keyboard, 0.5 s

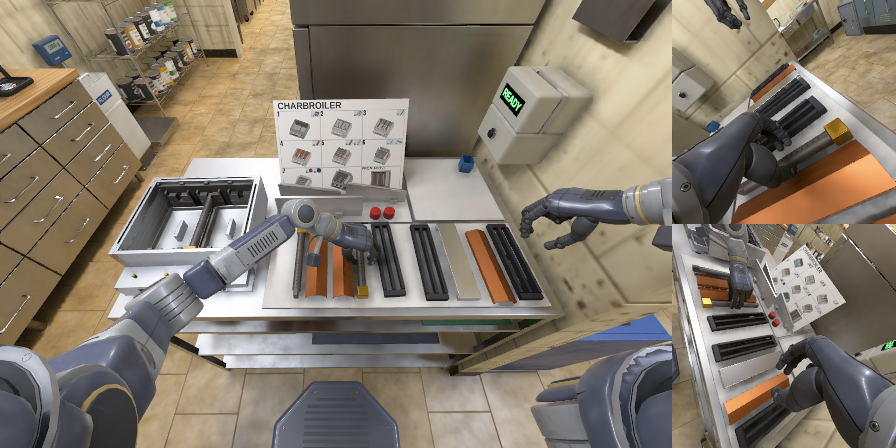R 401 411 287, 0 100 0, -64 0 77, 26, tips 15 27 125, 24 68 126, 6 67 126, -10 40 66, -21 39 60. L 72 613 351, 21 98 -1, -98 21 0, 26, tips 15 -26 125, 24 -67 125, 6 -67 125, -10 -40 66, -22 -39 60. Base. Head 0 52. Camera 648, 0 79 61, 100 0 0

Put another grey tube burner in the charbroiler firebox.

L> d11 f1 x13 thumb 0 -2 -1
